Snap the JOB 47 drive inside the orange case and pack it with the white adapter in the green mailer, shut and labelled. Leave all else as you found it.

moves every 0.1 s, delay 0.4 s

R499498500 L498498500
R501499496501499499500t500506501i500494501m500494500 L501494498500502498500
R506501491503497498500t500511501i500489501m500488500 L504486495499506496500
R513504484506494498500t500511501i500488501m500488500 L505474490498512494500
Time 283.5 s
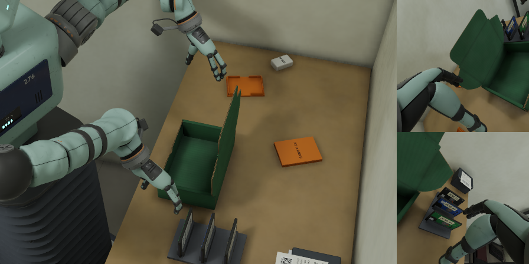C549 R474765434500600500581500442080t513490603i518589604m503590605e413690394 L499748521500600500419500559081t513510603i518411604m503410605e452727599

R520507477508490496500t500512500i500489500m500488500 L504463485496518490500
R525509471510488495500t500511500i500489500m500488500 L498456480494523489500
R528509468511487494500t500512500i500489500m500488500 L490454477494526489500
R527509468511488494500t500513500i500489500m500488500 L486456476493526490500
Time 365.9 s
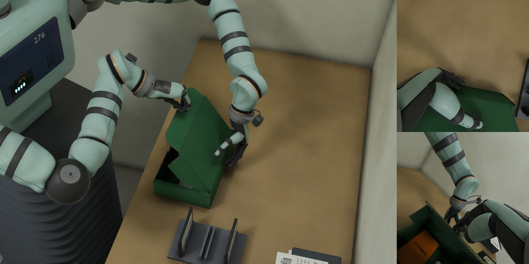C549 R485750488531595509595470486000t512541602i518540604m505540604e429727416 L512783475439555442455416468070t512502604i518420606m503419605e500708556

R502483499501500512500t505520489i498486492m502493496
R501478500503499514500t506521489i498485492m502492496e506490500
R498478500502499511500t506522488i498484491e505491501
R499478499501500510500t504519489i498486492m502493496e505493504
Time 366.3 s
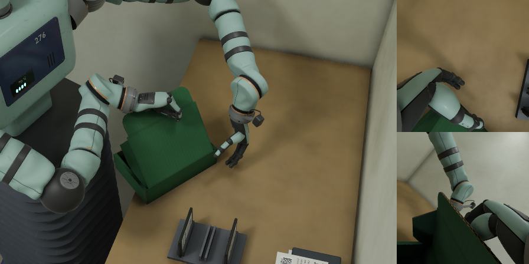C549 R481757489559581505581442488000t510541601i517538604m502540604e426733415 L512783476439555442455416468070t512502604i518420606m503419605e500708556

R503479499502500511500t502512493i499491496m498495497 L498498500501499501500
R512484497502500512500t500505496i501497499m497498499
R520490494501500511500t500497500i502502501m497501501 L499498499
R521504494501500510500t501496500i504503501
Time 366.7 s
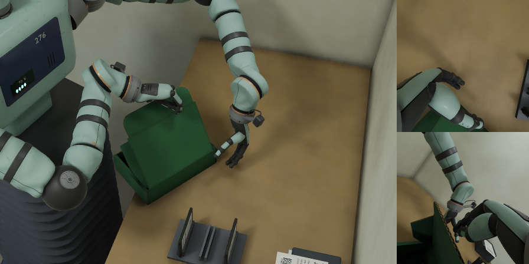C549 R482748489542590508590459487000t512541602i518538604m506540604e428730416 L513783475439554442455416468070t512502604i518420606m503419605e500708556

R516515495501500508500i502503501m500502501
R507511497501500504500m500502501
Rt499497500
R498499499i501503501
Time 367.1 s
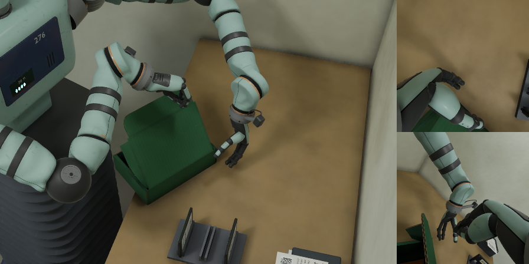C549 R488744488525596510596476487000t511540601i519539604m503541605e431725417 L513783475439554442456416467070t512502604i518420606m503419605e500708555

hold
hold
R500498499i501503501 L500499499 B499500500
R501498498t498497501 L502499498 B497500500
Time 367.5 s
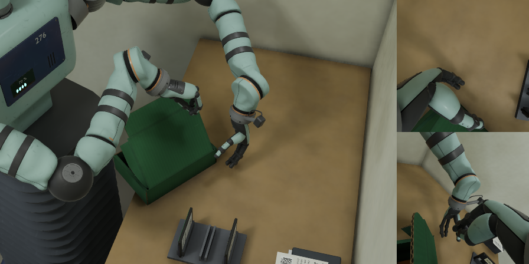C549 R491748487519598511597482487000t511539601i520539604m503541605e431726417 L513783475439554442456416467070t512502604i518420606m503419605e500708555

R502498498 L502498497 B496500500
R503498497 L503497497 B494500500
R505498495m499502501 L505498496 B492500500
R506498495 L506498495 B490500500
